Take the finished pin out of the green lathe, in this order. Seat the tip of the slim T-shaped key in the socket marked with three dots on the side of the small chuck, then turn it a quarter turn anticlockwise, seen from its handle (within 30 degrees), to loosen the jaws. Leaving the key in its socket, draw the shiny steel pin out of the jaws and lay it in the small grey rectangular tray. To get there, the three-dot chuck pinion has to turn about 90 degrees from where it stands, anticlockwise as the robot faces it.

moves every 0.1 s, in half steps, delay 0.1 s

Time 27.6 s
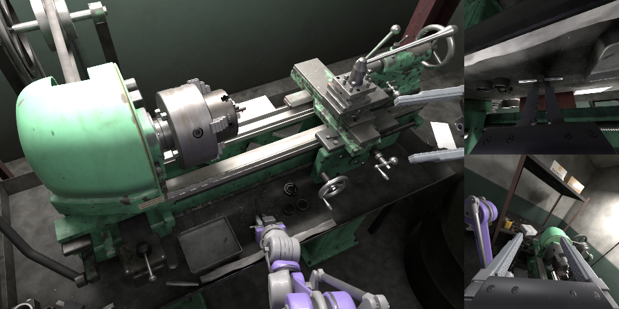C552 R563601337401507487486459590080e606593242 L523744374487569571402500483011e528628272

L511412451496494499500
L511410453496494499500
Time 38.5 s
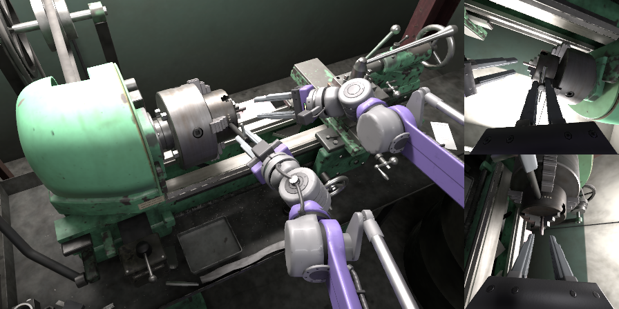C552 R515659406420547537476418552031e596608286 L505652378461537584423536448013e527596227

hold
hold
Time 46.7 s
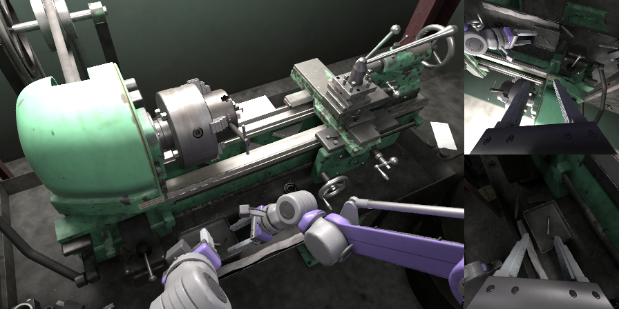C552 R501723346443582505509500600053e584609281 L481656314490577563424535446050e544594188

R542442462
R534454469
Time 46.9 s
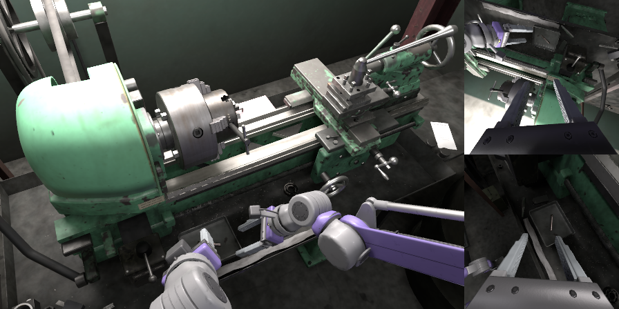C552 R506715341443582506509500600058e590603274 L481656314490577563424535446050e544594188

R521470480
R508488492
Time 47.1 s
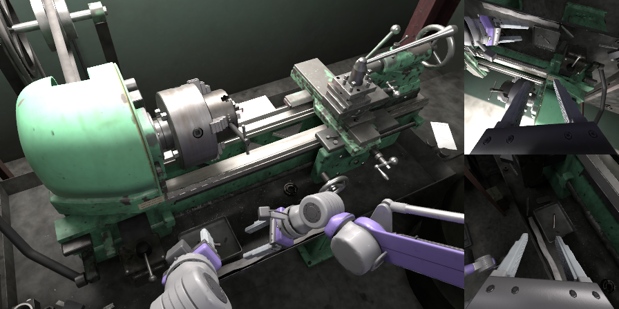C552 R510710337443582506509500600058e594600269 L481656314490577564424535446050e544594188

R500498498500498500503
hold
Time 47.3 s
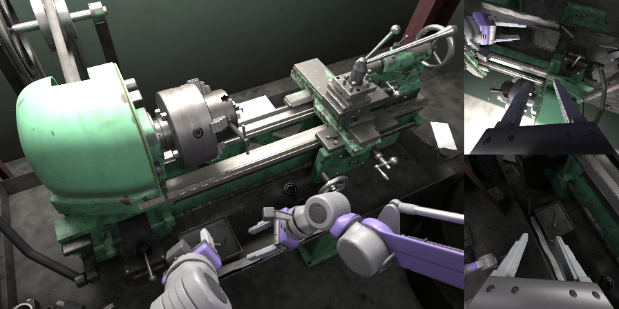C552 R511708336443582506509500600058e595599267 L481656314490577564424535446050e544594188

hold
hold
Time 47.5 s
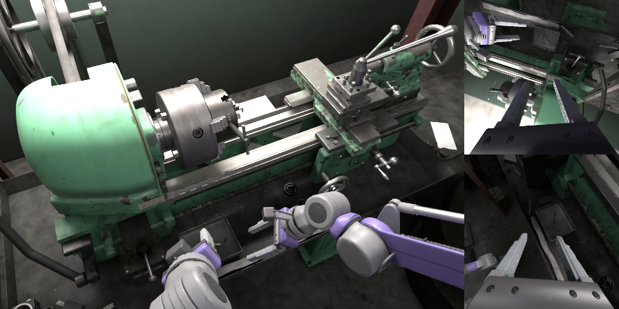C552 R511708336443582505509500600061e595599267 L481656314490577563424535446050e544594188

hold
hold
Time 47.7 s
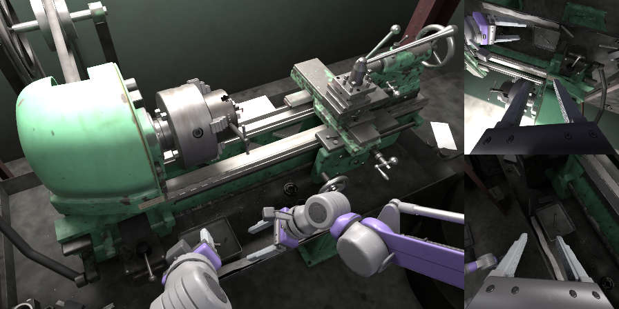C552 R511708336443582505508500600061e595599267 L481656314490577563424535446050e544594188

hold
hold
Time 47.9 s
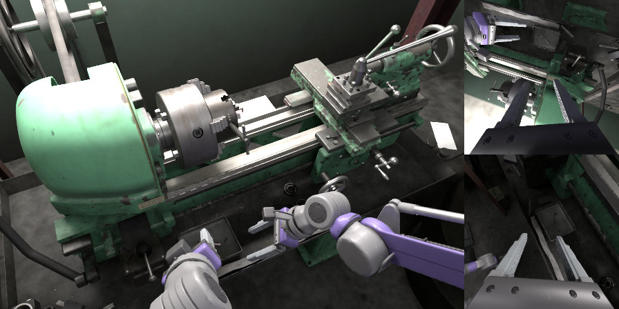C552 R511708336443582505508500600061e595599267 L481656314490577563424535446050e544594188

hold
hold
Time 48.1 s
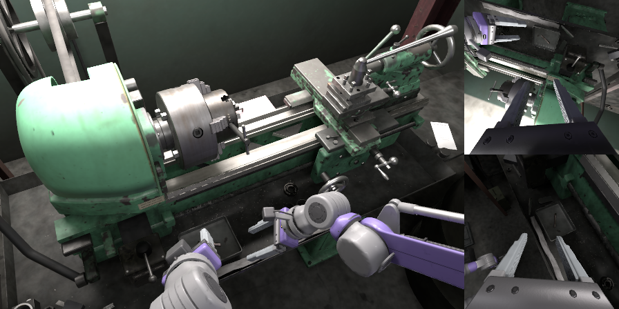C552 R511708336443582505508500600061e595599267 L481656314490577563424535446050e544594188

done
